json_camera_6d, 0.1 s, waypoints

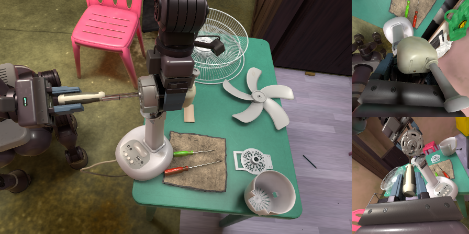R -215 -37 489, 96 -13 24, 15 98 -10, 25. L -17 -54 490, -14 70 70, 27 71 -65, 74. Camera 1447, 10 -51 -86
{"right": {"position": [-0.215, -0.037, 0.489], "rotation": [0.227, -0.137, -0.964, 0.155, 0.983, -0.103], "gripper": 0.025}, "left": {"position": [-0.017, -0.054, 0.490], "rotation": [0.954, -0.096, 0.286, 0.266, 0.711, -0.651], "gripper": 0.074}}

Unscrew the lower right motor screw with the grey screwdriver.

{"right": {"position": [-0.215, -0.038, 0.487], "rotation": [0.275, 0.294, -0.915, 0.042, 0.948, 0.317], "gripper": 0.000}, "left": {"position": [-0.019, -0.055, 0.488], "rotation": [0.949, -0.087, 0.302, 0.271, 0.712, -0.648], "gripper": 0.065}}
